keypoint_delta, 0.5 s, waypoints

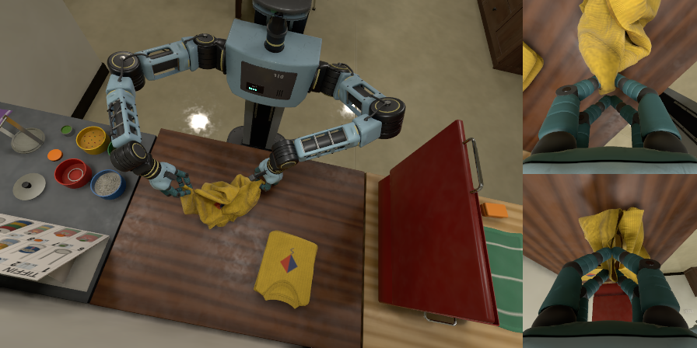R -180 817 271, 49 87 -10, 26 -4 96, 0, tips 19 -4 130, 19 9 133, -19 8 133, -19 -8 133. L 94 849 323, -18 98 0, -48 -9 87, 1, tips 19 6 132, 19 -11 132, -19 -3 132, -19 6 132. Base. Camera 1783, 9 92 38, 99 -10 0

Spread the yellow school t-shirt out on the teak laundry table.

R486443531499501501501499500t500525484i500460469m500460469r500540469 L540439479476493507464493512t499472482i500539472m500538470r500463471 B500500500
